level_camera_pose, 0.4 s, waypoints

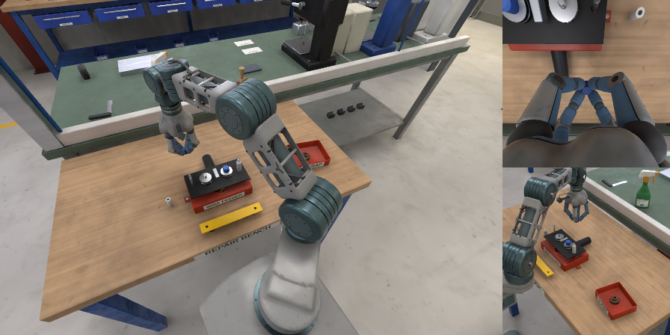R -235 560 563, 0 100 0, -93 0 36, 15, tips 0 -16 157, 18 0 157, 0 18 157, -17 0 156. Base. Camera 688, 0 76 65, 100 0 0
R441640391500600500407500536015t500500500i500500500m500500500r500500500 B500500500

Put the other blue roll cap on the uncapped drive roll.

R455638374500600500407500536000t500521488i471500480m500467479r529500481
